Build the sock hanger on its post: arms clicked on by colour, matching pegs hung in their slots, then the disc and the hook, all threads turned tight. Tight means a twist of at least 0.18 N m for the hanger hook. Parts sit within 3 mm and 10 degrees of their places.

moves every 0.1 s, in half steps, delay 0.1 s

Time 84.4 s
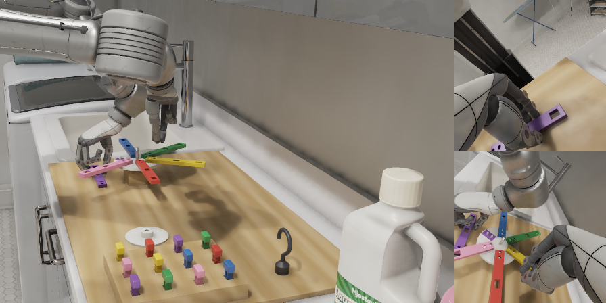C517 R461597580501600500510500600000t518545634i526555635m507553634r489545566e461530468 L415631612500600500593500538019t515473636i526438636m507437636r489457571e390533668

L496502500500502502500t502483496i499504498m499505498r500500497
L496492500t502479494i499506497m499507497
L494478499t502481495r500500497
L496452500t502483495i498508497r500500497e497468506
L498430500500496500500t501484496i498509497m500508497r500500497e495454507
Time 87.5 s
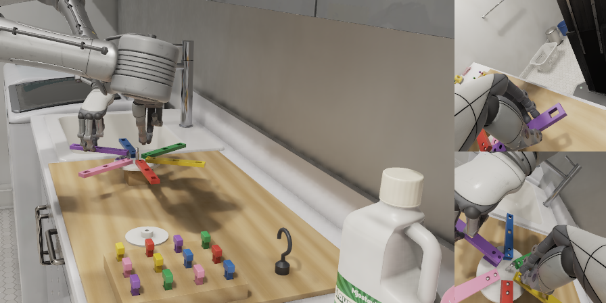C517 R449604598501600501510499600000t518545634i526555635m507553634r489545566e463541486 L414613607501600497513503599017t515470635i526438635m507437636r489453560e370513684

R438518525502500498500 L498508498500498498500t500483495
R441522523502500496500 L498510498t500483496
R454524516 L498510498t500483496m500508496
R475524507 L498510498t500483496
R494522499 L498508498t500483495
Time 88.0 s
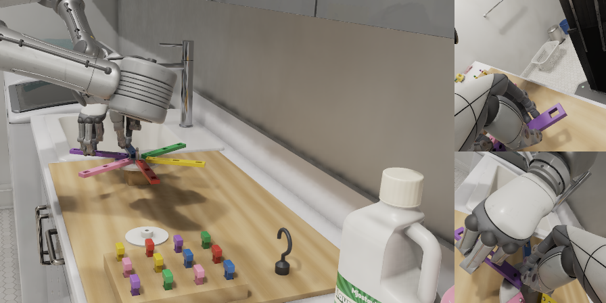C517 R436610604503600502510498599000t518545634i526555635m507553634r489545566e462552494 L414615607502600497512503599017t515470635i526438635m507437635r489453560e370514684

R498518498 Lt500483495
R498516498e498506500 L498502498500500498500t500483495
R498514498 L496502498499500494500t500483496
R498510498 L494502499499500494500t500483496
L496500500t500483496
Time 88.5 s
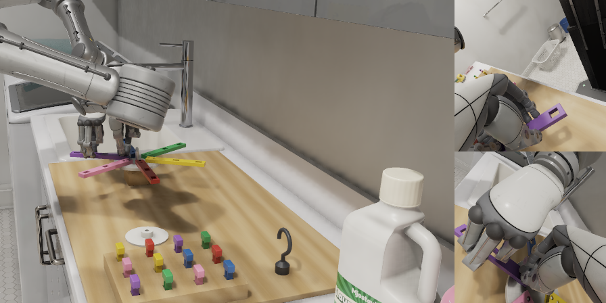C517 R436614604503600502510497599000t518545634i526555635m507553634r489545566e461555494 L414617607504600496512503599017t515471635i526438635m508437635r489453560e370515684

Rt501508498i499495499m499497499 Lt500483495
R500504498t501513496i498493498m499495498r500500498 Lt500483495
Rt501513495i498493497r500501497 Lt500483496
Rt501513495 Lt500483496
Rt501512496m500496498r500501497 Lt500483496
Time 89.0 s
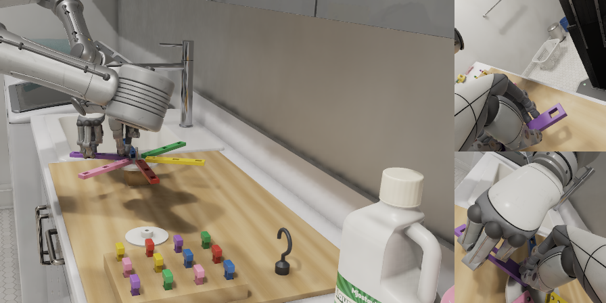C517 R436614604503600502510497599000t518546634i526554636m506552634r489546563e461555494 L414617607505600496512503599017t515471635i526438635m508437635r489453560e370515684

Rt501512496 L499498496t500483495
Rt501512496 L499498496t500483495
Rt501512495 Lt500483495
Rt501512495 Lt500483496
Rt501512495 Lt500483496
Rt501512495 Lt500483496
Rt501512496r500500499 L498498498500502500500t500483495m499507497
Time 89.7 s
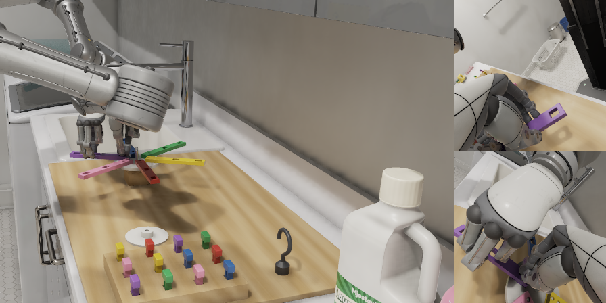C517 R436614604503600503510497599000t518546633i526554635m507552634r489546561e461555494 L414617607505600496512503599017t515471635i526438635m508437635r489453560e370515684

R498506498500502500500t501512496 L498498500t500483495
R498512498t501512496 L498500500500502498500t500483495
R498522498t501512495 Lt500483496
R498530498t501512495 L498500498t500483496
R498536498t501512495 Lt500483496
